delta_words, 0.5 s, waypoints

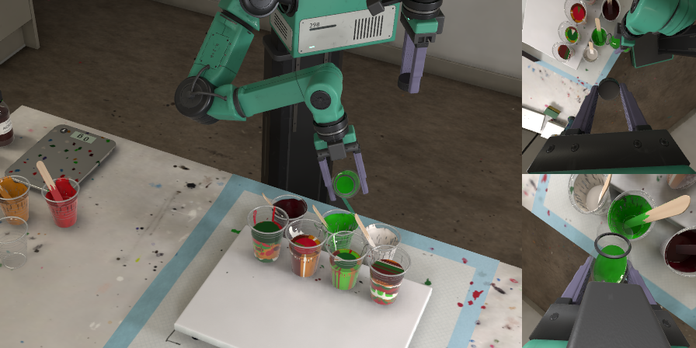R 202 1164 1358, 28 95 -17, -96 28 -2, 56. L 287 868 1328, 0 100 0, -18 0 98, 39. Camera 1264, 1 64 77, 100 -2 0

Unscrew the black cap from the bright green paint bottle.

R right 1 up 2 away 5 tipaway 21 tipright 4 close 10 L right 0 close 10
